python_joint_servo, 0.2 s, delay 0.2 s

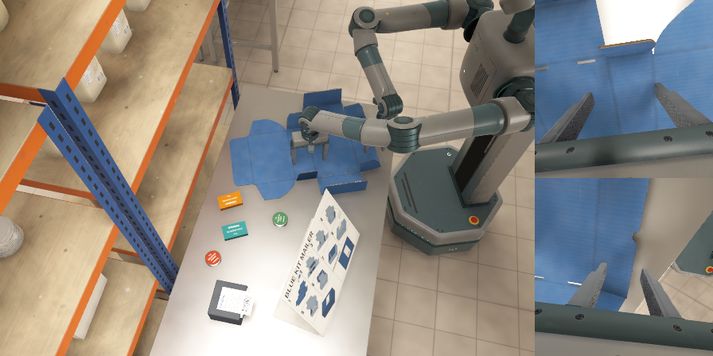R joints 94 2 -105 105 -95 75 12, 489 100 55, 8 0 -100, -100 -3 -8, 61. L joints 97 12 -121 60 -68 68 -46, 754 109 47, 0 0 -100, 100 3 0, 110. Torso joints 689. Base. Camera 959 1126 1626, -2 -52 -86, -99 11 -5
right.servo_j([1.640, 0.040, -1.835, 1.827, -1.652, 1.314, 0.201])
right.gripper.move(0.061)
left.servo_j([1.698, 0.209, -2.113, 1.055, -1.188, 1.195, -0.807])
left.gripper.move(0.110)
torso.move(0.689)
base.move(0.000, 0.000, 0.000)

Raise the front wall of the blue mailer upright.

right.servo_j([1.618, 0.029, -1.868, 1.787, -1.671, 1.284, 0.182])
left.servo_j([1.646, 0.196, -2.120, 1.016, -1.204, 1.164, -0.822])
torso.move(0.687)
